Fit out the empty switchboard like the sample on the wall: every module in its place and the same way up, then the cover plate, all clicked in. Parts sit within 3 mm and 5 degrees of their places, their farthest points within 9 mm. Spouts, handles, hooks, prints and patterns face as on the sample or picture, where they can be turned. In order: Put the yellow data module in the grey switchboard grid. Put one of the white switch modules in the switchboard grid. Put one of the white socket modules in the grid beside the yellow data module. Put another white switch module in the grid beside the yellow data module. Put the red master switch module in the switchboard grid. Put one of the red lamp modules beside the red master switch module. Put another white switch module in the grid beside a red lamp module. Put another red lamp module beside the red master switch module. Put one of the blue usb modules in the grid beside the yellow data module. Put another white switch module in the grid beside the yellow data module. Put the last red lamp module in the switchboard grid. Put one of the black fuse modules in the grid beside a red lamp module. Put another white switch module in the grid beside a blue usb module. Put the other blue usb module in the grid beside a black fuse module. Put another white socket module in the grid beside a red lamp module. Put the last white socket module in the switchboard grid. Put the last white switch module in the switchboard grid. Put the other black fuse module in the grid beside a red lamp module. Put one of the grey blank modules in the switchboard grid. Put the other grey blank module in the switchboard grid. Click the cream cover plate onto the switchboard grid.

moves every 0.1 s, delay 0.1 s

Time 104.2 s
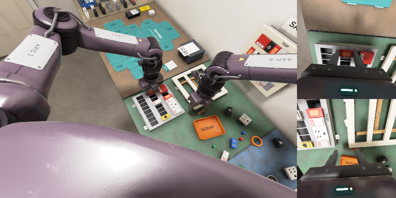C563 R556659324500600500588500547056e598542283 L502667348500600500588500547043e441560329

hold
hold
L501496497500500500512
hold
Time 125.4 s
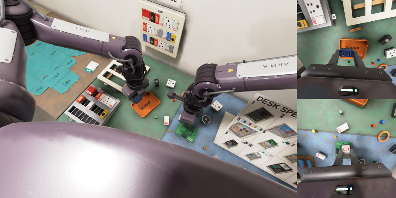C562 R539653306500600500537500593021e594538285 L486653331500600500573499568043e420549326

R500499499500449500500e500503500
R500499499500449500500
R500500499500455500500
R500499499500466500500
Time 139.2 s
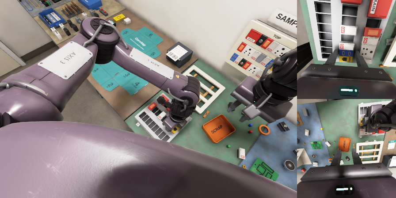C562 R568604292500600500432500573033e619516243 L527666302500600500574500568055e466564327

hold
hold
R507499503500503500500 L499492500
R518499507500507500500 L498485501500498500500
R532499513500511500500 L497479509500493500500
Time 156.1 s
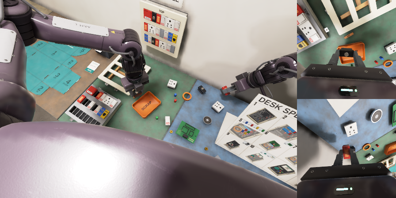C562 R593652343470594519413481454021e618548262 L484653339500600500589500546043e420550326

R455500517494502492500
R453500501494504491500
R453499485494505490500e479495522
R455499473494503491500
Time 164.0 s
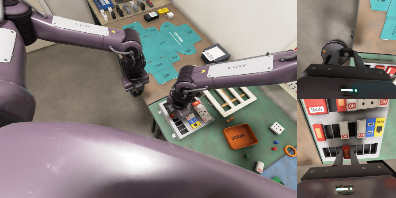C562 R531665315501600500546500411021e581546293 L485652339500600500589500546043e420550326

R500511499e501513499
R500510499500500501500
R500504499
R500498499e505503498
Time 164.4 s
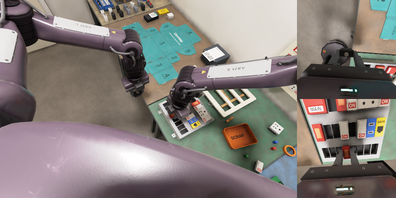C562 R531667316501600500546500411021e583549293 L485653340500600501589500546043e421550327

R499496499
hold
hold
hold
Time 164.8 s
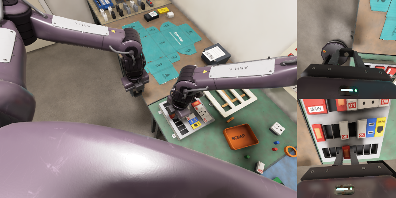C563 R531665314500600500546500411021e584549291 L485652339500600500589500546043e420549325

R499496499500500501512
hold
hold
hold
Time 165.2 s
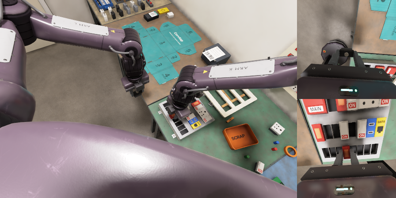C563 R531665315500600500546500411027e584549291 L485652339500600500589500546043e420549326

hold
hold
hold
hold
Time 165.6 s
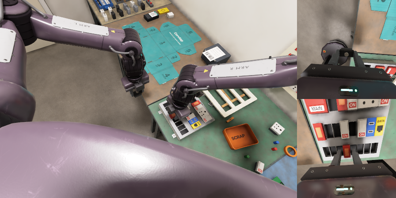C562 R531665315500600500546500411033e584549291 L485652339500600500589500546043e420549326

R501492499 L506496496
R503484498 L514492492
R516478497 L528492486
R531477494 L540494482
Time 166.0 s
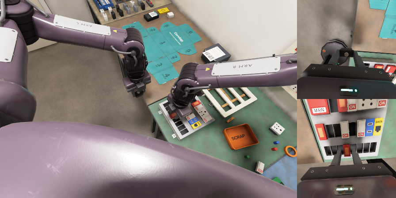C563 R531661315500600500546500411033e586547291 L488651337500600500589500546043e422549326

R543484493 L547496479e545504509
R550493493e537497475 L550498477e548503507
R551498493e539506470 L549501477
R549500492e536511468 L546503478
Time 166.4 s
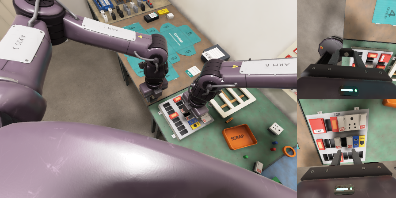C562 R548656313499600500546500411033e600542282 L507651329500600500589500546043e440552330

R545500494 L542506481
R538503493e521507476 L534512483
R526505496e513509484 L521513489
R514505498e507509492 L508511495
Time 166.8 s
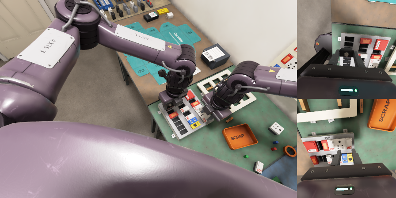C562 R568656310499600500546500411033e613544269 L525653321500600500589500546043e458556330

R505503499 L500507499
L498502500
hold
hold
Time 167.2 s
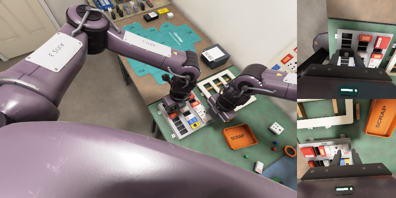C562 R572658310499600500546500411033e615547266 L528657320500600500589500546043e461558329

hold
hold
R498499500
R497498501 L498500500
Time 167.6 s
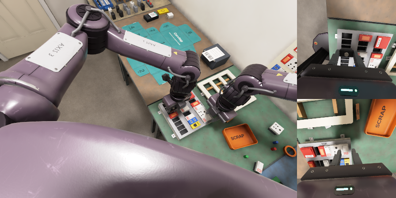C562 R572658310499600500546500411033e615547266 L528656320500600500589500546043e461558329

hold
hold
L499499499
hold
L499502499
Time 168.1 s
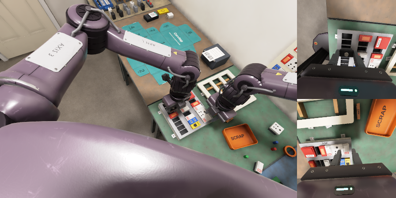C562 R572658310499600500546500411033e615547266 L528657320500600500589500546043e461558329

L498508499
L497511499
L498509500
L498507499
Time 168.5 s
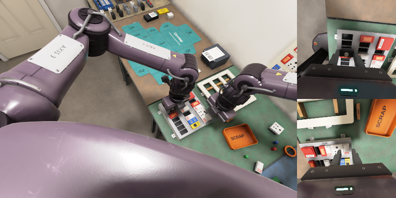C562 R572658310499600500546500411033e615547266 L528660320500600500589500546043e461559328

L499506499
L499507499
L499508499
R499500499 L499510499
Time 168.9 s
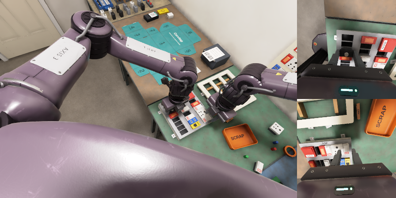C562 R572658310499600500546500411033e615547266 L528663320500600500589500546043e462561328

L499513499
L499514499
L499514499
L499515499
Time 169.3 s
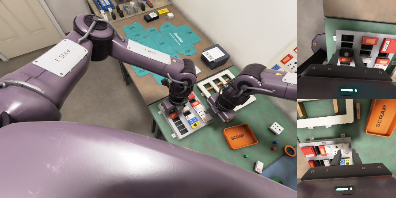C562 R572658311499600500546500411033e615547267 L528666321500600501589500546043e463563328

hold
L499507499
L499500499
L499496499
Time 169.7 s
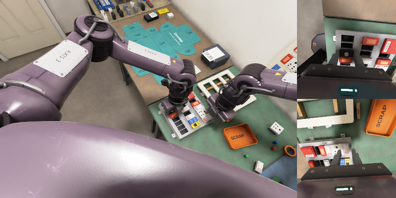C562 R572658311499600500546500411033e615547267 L528666321500600500589500546043e463563328

L499495499
hold
hold
hold
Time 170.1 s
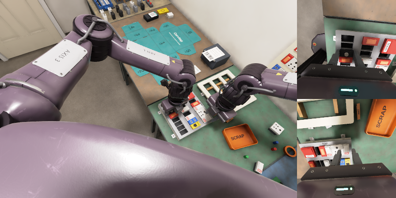C563 R571658310499600500546500411033e615547266 L527666320500600500589500546043e462563327

L499495499500500500512
hold
hold
hold
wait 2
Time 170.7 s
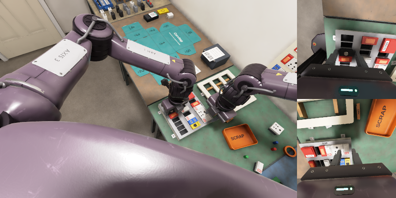C562 R572658310499600500546500411033e615547266 L528665320500600501589500546055e462563328

hold
hold
hold
hold
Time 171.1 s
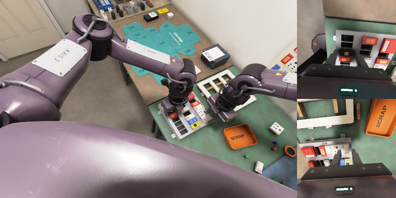C562 R572658310499600500546500411033e615547266 L528665320500600500589500546055e462563328

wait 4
L498500499
hold
hold
hold
R499491499500502499509 L499491499
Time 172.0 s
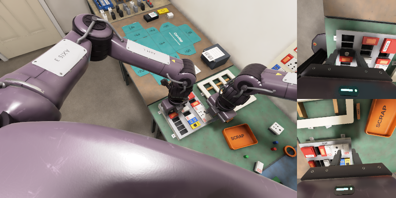C562 R572658310499600500546500411033e615547266 L527665320500600500589500546055e462563328

R499480499500505499500 L498482497500498500500
R500466499501510500500 L493480485500493500500
R502455498501514500500 L488484474500488500500e493497502
R506449498500516500500 L489491475500489500500e495500501
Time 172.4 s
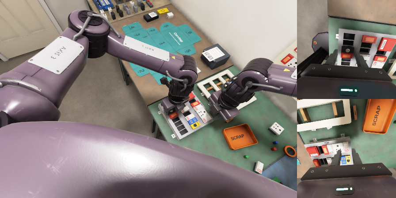C563 R572650310500600500539500408033e616543263 L526660317500600500586500550055e460561328

R510448497499517500500 L492497482500492500500e497502500
R516451497499518500500e505475482 L495500490500487500500e498504499
R521456497500518500500e504473480 L498500497499478500500e501500500
R525461496500519500500e503474478 L499500500499470500500e501497501
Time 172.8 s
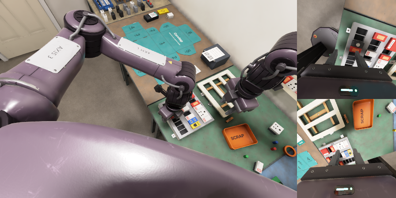C562 R577628309500600501514501401042e620534255 L523658310500600501576500565055e458561329

R529465495499519500500e503480478 L499500500500465500500
R535470494499518500500e503484477 L499499499500462500500e501499500
R539474494500518499500e504490477 L499499499500462500500e501497500
R544479493500518499500e505498478 L499499499500470500500
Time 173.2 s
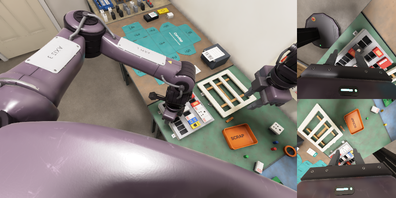C562 R588613308499600500488500401042e622524243 L523658309500600500541500591055e458561329

R547484492500518500500 L498500499500480500500
R550489493500518500500 L498500500500490500500
R551493492499517499500e502501489
R551496492499515499500e500496493
